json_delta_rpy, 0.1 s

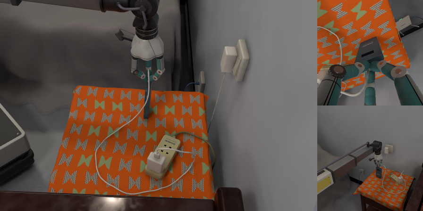R 710 519 719, 7 3 -100, 22 97 5, 1, tips 0 -9 145, 6 4 146, -8 5 145. Camera 1221 9 1382, -45 50 -74, 69 72 6

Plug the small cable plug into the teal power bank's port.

{"arm": {"position": {"x": -0.1, "y": 0.0, "z": -0.4}, "grip": 0.03}}
